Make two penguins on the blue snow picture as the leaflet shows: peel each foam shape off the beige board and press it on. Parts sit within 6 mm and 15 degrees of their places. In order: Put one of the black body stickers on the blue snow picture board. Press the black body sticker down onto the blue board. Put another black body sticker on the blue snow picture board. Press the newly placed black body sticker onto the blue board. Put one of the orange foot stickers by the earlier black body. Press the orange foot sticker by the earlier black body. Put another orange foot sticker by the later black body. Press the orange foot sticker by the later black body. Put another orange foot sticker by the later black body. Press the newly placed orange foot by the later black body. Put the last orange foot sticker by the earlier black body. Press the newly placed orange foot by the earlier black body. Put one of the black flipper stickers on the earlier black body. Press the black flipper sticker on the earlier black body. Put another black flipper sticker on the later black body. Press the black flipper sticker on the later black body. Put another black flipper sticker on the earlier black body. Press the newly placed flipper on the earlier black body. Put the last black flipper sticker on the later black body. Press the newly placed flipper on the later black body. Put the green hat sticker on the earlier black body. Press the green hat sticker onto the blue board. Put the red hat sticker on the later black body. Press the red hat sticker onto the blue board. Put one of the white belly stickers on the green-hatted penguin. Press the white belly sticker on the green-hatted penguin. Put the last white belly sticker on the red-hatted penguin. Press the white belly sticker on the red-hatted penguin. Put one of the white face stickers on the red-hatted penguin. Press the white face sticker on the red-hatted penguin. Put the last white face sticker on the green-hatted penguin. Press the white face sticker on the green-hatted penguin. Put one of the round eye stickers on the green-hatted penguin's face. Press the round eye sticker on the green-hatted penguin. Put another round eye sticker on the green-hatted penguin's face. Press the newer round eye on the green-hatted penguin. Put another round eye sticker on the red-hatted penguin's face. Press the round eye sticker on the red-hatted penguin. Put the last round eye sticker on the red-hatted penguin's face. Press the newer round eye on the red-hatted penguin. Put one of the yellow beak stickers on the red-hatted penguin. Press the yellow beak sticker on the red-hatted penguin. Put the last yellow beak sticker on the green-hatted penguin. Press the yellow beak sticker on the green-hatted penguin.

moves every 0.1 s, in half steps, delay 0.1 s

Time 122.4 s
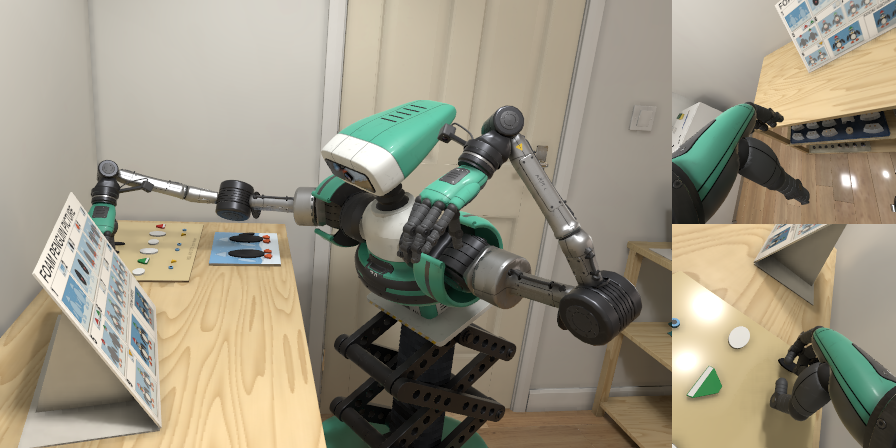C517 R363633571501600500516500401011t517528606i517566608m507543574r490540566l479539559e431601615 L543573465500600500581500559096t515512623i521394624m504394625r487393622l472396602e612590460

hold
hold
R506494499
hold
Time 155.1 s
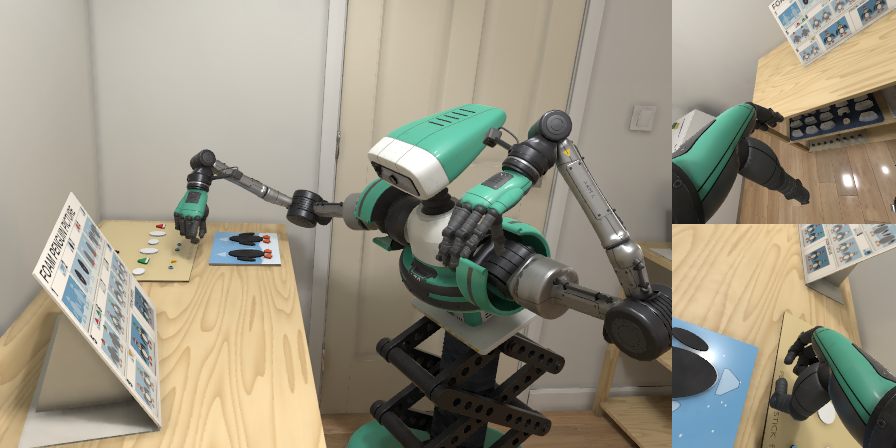C517 R412628600502600505491505401011t517529606i517565608m507543574r490541566l479539560e479614644 L559573460500600500588500547096t515512623i521394624m504394625r487393622l472396602e625590444

R434506419493494503500
R440512425495496504500
R451520440498496503500
R465522462498498503500
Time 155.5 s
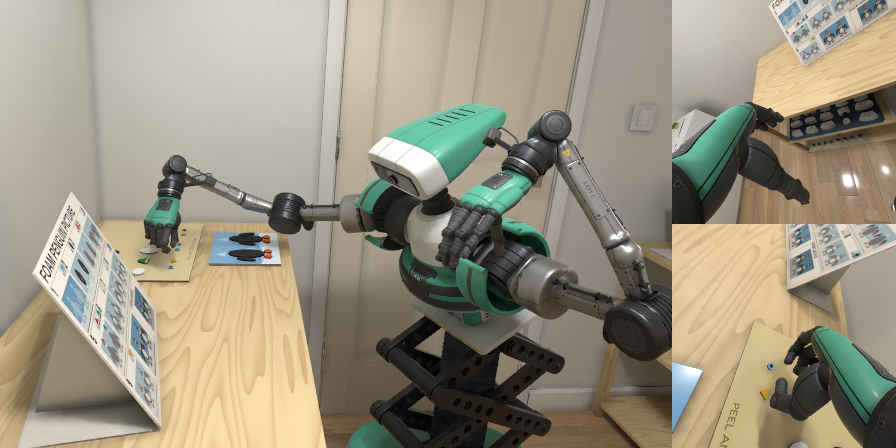C517 R400629585502600501494501400011t517529606i517565608m507543574r490541566l479539560e472611628 L559573460500600500588500547096t515512623i521394624m504394625r487393622l472396602e626590444

R482512483
hold
hold
hold
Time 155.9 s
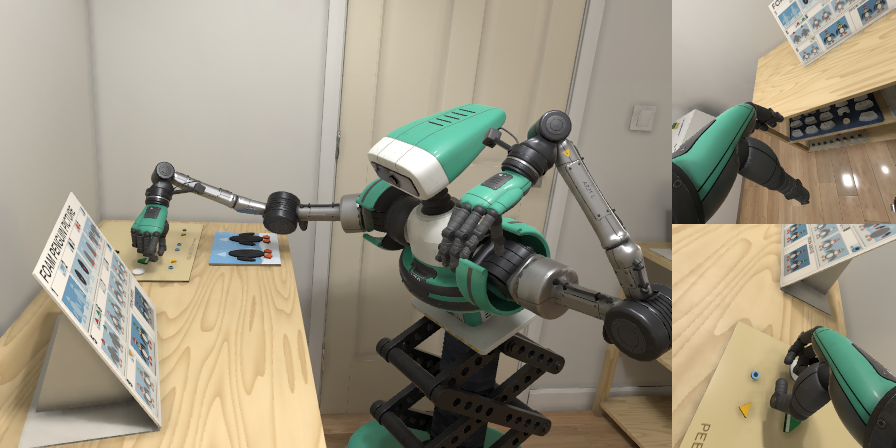C517 R396632580501600500495500400011t517529606i517565608m507543574r490541566l479539560e470609622 L559573460500600500588500547096t515512623i521394624m504394625r487393622l472396602e626590444

hold
Re501486513
R500500500e502478518
Re501476520
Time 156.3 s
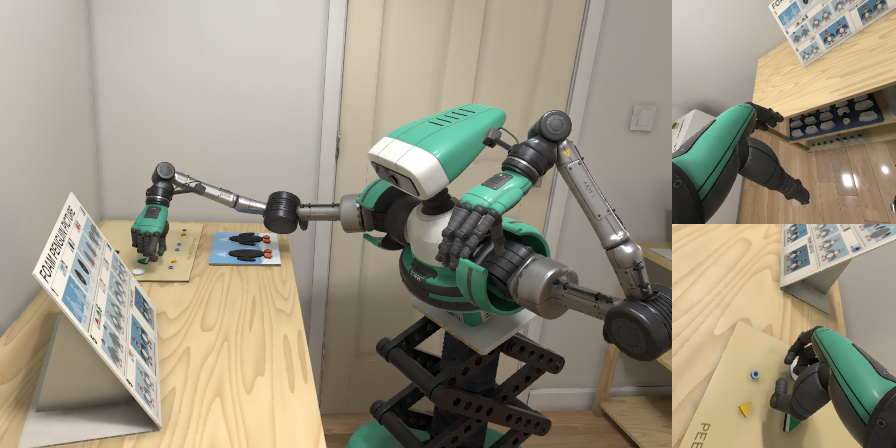C517 R396632580500600500495500400011t517529606i517565608m507543574r490541566l479539560e470608623 L559573460500600500588500547096t515512623i521394624m504394625r487393622l472396602e626590444

Re502478518
Re502478516
Re503476514
Re501478513
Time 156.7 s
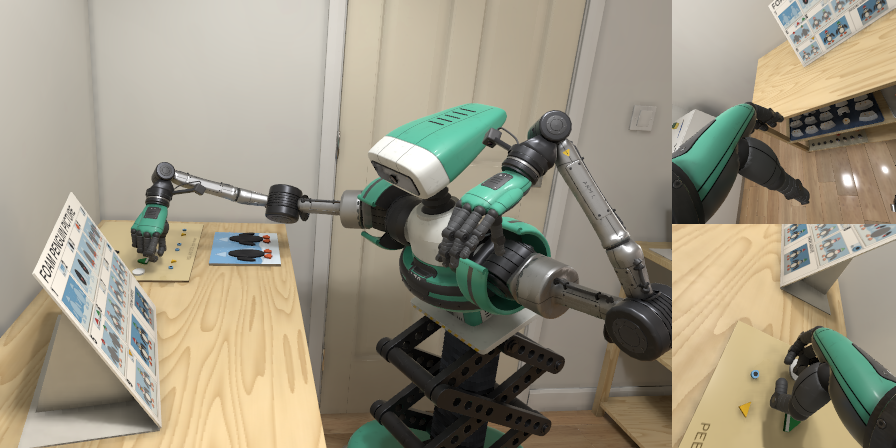C517 R395632580500600501495501400011t517529606i517565608m507543574r490541566l479539560e470603627 L559573460500600500588500547096t515512623i521394624m504394625r487393622l472396602e626590445

Re502478511
R500500500498500499500e502476508
Re503474507
Re503478507
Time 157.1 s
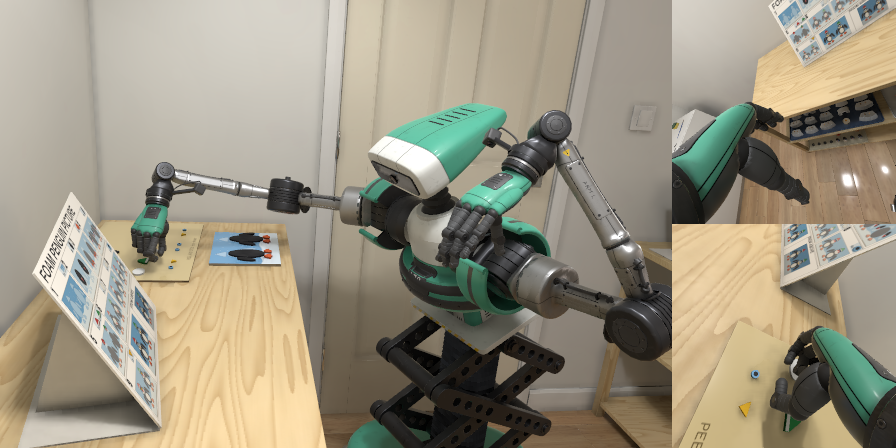C517 R395632580500600500495500400011t517529606i517565608m507543574r490541566l479539560e471598629 L559573460500600500588500547096t515512623i521394624m504394625r487393622l472396602e626590445

hold
R502500501e501490503
R500500500
hold
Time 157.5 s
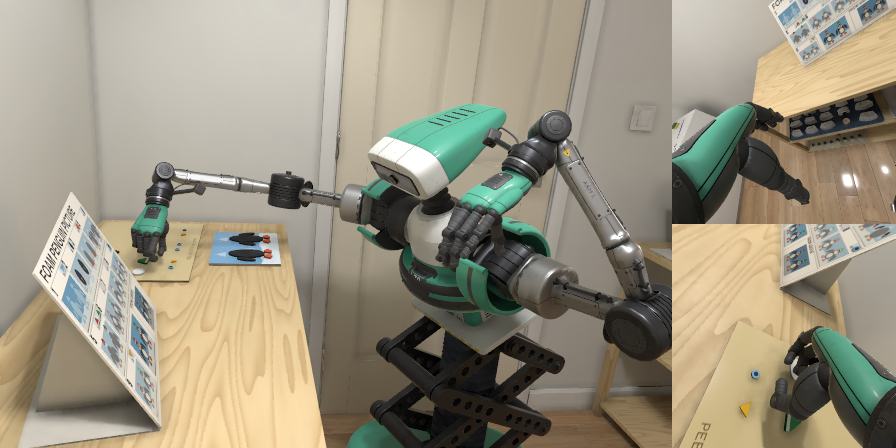C517 R395632580500600500495500400011t517529606i517565608m507543574r490541566l479539560e471594630 L559573460500600500588500547096t515512623i521394624m504394625r487393622l472396602e626590444

hold
hold
B502497500
B507488500
B514476500
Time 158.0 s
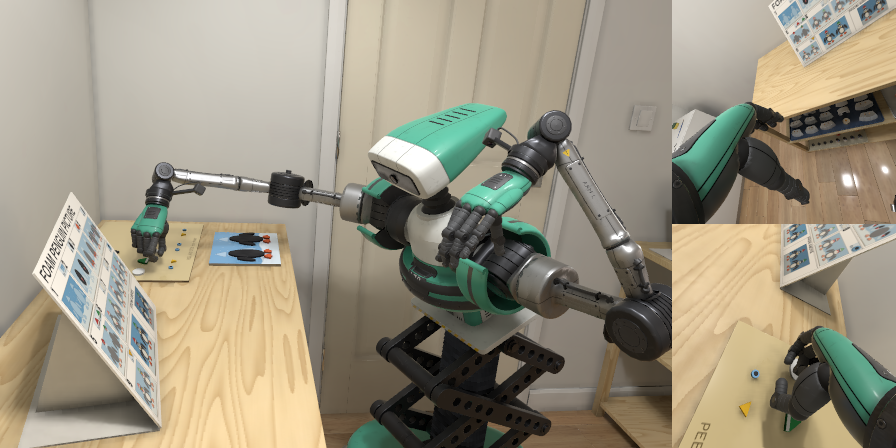C517 R395632580500600500495500400011t517529606i517565608m507543574r490541566l479539560e471594630 L558573460500600500588500547096t515512623i521394624m504394625r487393622l472396602e625590445

B521464500
B527455500
B530450500
B530450500
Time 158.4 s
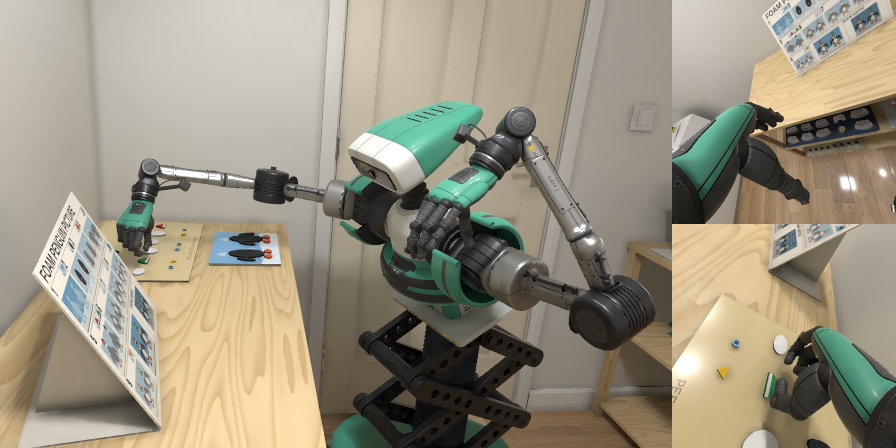C517 R381632589500600500495500400011t517529606i517565608m507543574r490541566l479539560e457594638 L544573469500600500588500547096t515512623i521394624m504394625r487393622l472396602e611590453

B528453500
B524459500
B518469500
B511481500
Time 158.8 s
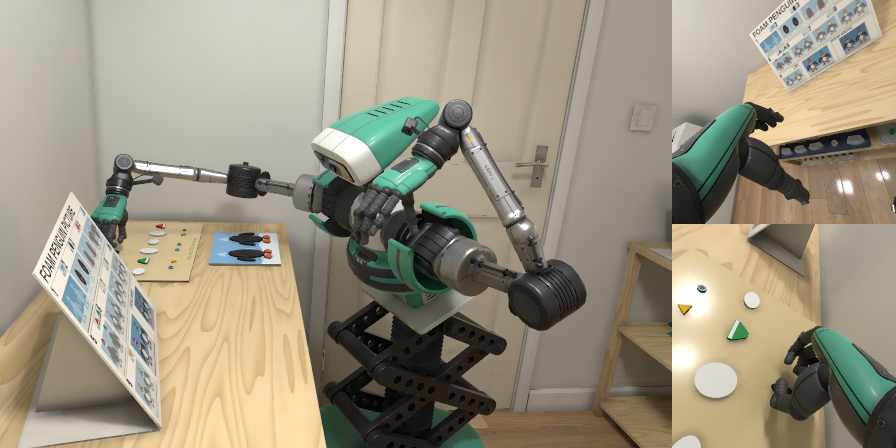C517 R361633601501600500495500400011t517529606i517565608m507543574r490541566l479539560e437594650 L524573481500600500588500547096t515512623i521394624m504394625r487393622l472396602e592590465

hold
hold
hold
hold
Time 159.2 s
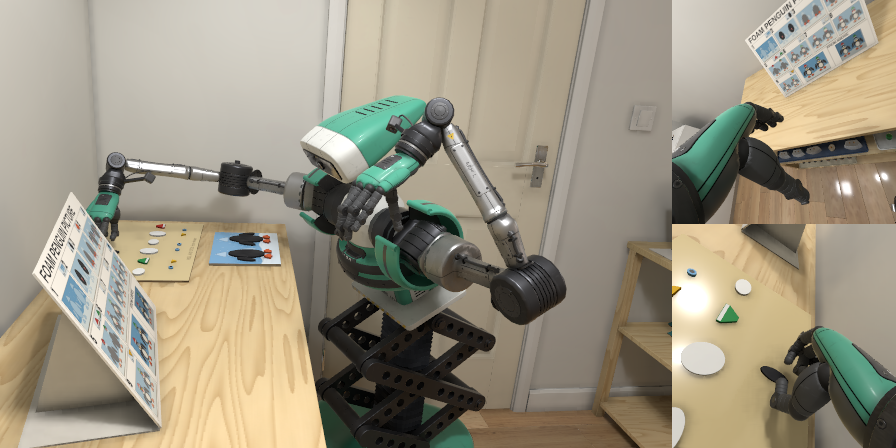C517 R357632603500600500495500400011t517529606i517565608m507543574r490541566l479539560e432594653 L520573484500600500588500547096t515512623i521394624m504394625r487393622l472396602e587590468

hold
R498516503
R498526503497500501500
R499530502
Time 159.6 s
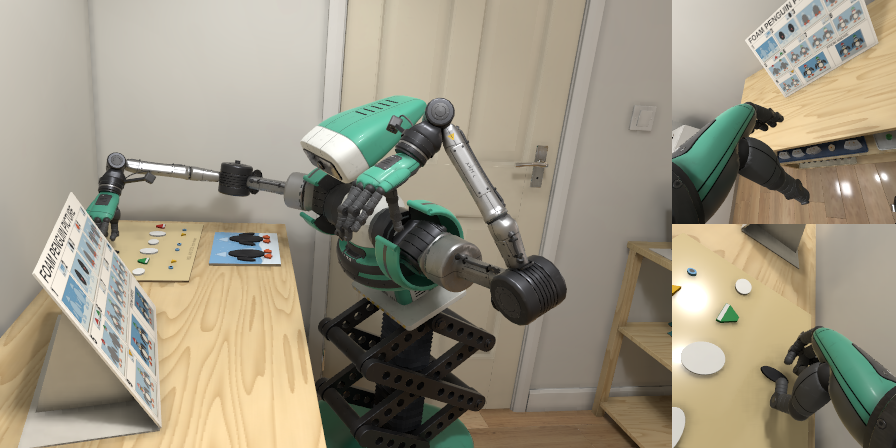C517 R356633604500600500495500400011t517529606i517565608m507543574r490541566l479539560e432594653 L519573484500600500588500547096t515512623i521394624m504394625r487393622l472396602e587590468

R499524502
R500516500
R500510500
hold
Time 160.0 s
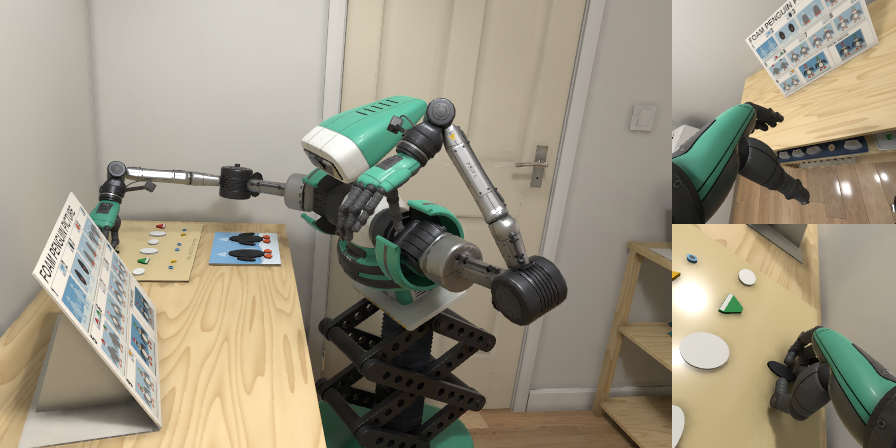C517 R356639604500600499495499400011t517529606i517565608m507543574r490541566l479539560e432597654 L520573484500600500588500547096t515512623i521394624m504394625r487393622l472396602e587590468

hold
Rt500502500i500497500
Rt500501500i500499500
Rt500503499i500497499m500500498r500500498l500500498
Rt500503499m500500497r500500497
Rm500500497r500500497l500500497
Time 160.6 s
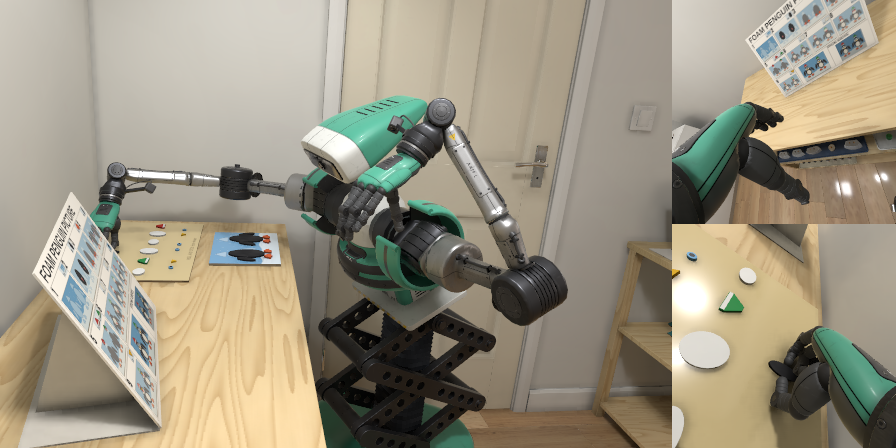C517 R356639604500600499495499400007t517531606i518563607m507543573r490541565l479539558e432597654 L520573484500600500588500547096t515512623i521394624m504394625r487393622l472396602e587590468

Ri500498500m500500497r500500497
Rt500502500i500498500m500500497r500500497l501501498
Rm500500497l501501498
Ri500498499m500500497r500501498l500501498
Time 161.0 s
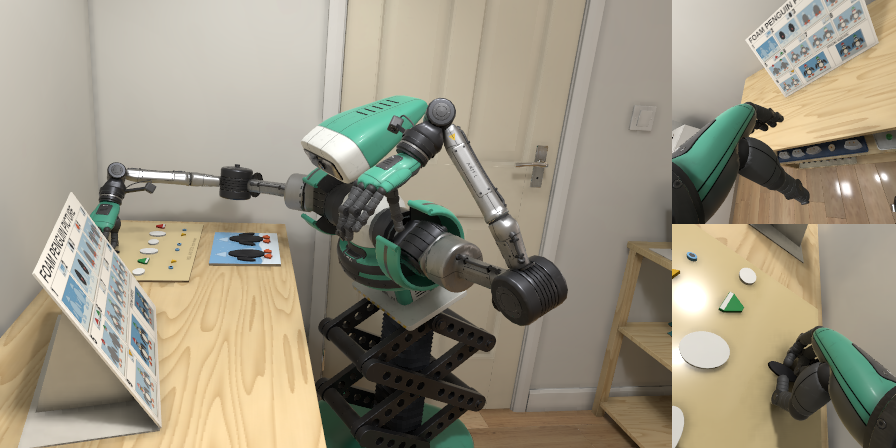C517 R356639604500600499495499400005t517533606i518562607m507543569r490540561l479540555e432597654 L520573484500600500588500547096t515512623i521394624m504394625r487393622l472396602e587590468

R502498501t501502499i501497499m500501498
R502496501
R500494500
R500492500t500503499
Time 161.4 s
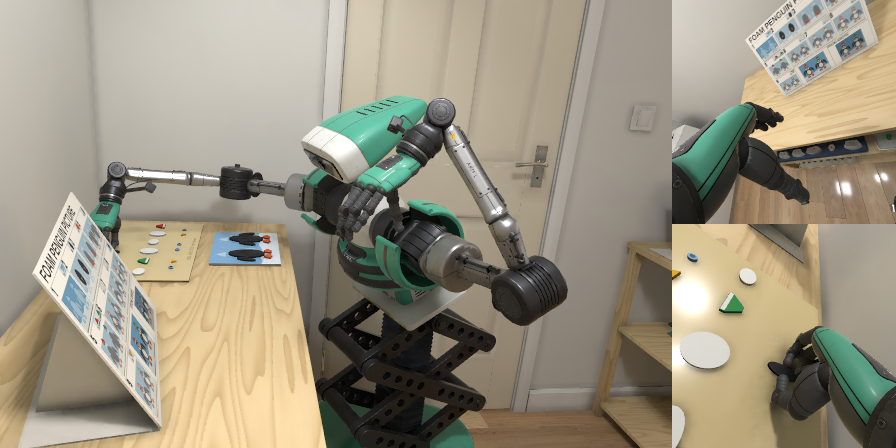C517 R356639604500600499495499400005t518533606i519561607m507544567r490541559l478541554e432597654 L520573484500600500588500547096t515512623i521394624m504394625r487393622l472396602e587590468

R500488500
R500484500
R500482500
R500480500
